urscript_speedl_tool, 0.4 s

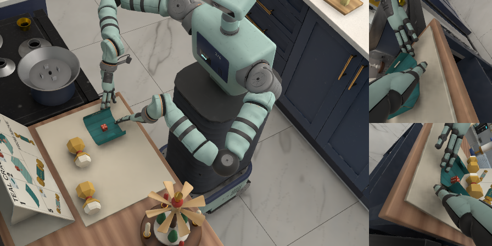R -163 1423 1172, -26 96 10, 5 12 -99, 25, tips 47 87 62, 23 121 82, 4 129 86. L -24 1417 993, -1 96 -29, 87 -13 -47, 25, tips 47 -87 62, 22 -121 81, 4 -129 85. Base. Camera 1433, 9 80 60, 99 -11 0

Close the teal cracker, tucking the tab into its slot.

speedl(in_tool([0.017, 0.030, -0.004, 0.00, 0.00, 0.00]), a=5) # right
rq_move(177) # right
set_thumb([0.000, 0.000, 0.000]) # right
set_index([0.000, 0.000, 0.000]) # right
set_middle([0.000, 0.000, 0.000]) # right
speedl(in_tool([0.004, 0.001, 0.022, 0.00, 0.00, 0.00]), a=5) # left
rq_move(175) # left
set_thumb([0.000, 0.000, 0.000]) # left
set_index([0.000, 0.000, 0.000]) # left
set_middle([0.000, 0.000, 0.000]) # left
set_base([0.000, 0.000, 0.000])
